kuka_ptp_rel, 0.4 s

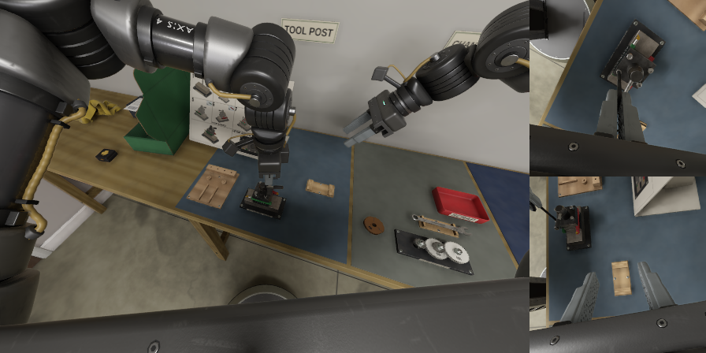R joints 100 60 -78 113 -72 23 81, 503 -271 244, 18 55 -82, 95 -31 0, 50. L joints 117 -4 -101 104 -70 23 106, 419 -39 179, 0 -1 -100, 100 -6 0, 4. Torso joints 731. Base. Head -4 51. Camera 126 -6 559, 62 -5 -78, -8 -100 0

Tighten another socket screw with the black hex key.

R: PTP_REL {A1 0.02, A2 -0.05, A3 -0.01, A4 -0.08, A5 -0.03, A6 0.02, A7 -0.02}
L: PTP_REL {A1 4.23, A2 -0.37, A3 -5.17, A4 2.03, A5 7.49, A6 2.42, A7 -47.75}
L: GRIP(0.3)
